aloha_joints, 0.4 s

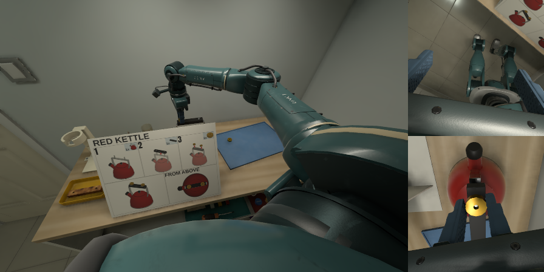R joints 90 35 -92 65 -89 88 133, 587 -253 192, 1 1 -100, 98 -21 1, 27. L joints -24 138 61 99 137 -103 49, 356 216 499, 0 0 -100, 0 -100 0, 110. Torso joints 433. Base. Head -34 43. Camera 97 -47 567, 60 -41 -68, -57 -82 0
[-0.425, 2.401, 1.060, 1.720, 2.396, -1.803, 0.861, 1.00, 1.568, 0.604, -1.598, 1.134, -1.560, 1.530, 2.316, 0.24, 0.433, 0.000, 0.000, 0.000, -0.601, 0.750]

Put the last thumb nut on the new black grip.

[-0.425, 2.401, 1.060, 1.721, 2.396, -1.802, 0.862, 1.00, 1.598, 0.609, -1.589, 1.129, -1.545, 1.575, 2.293, 0.40, 0.433, 0.000, 0.000, 0.000, -0.600, 0.750]
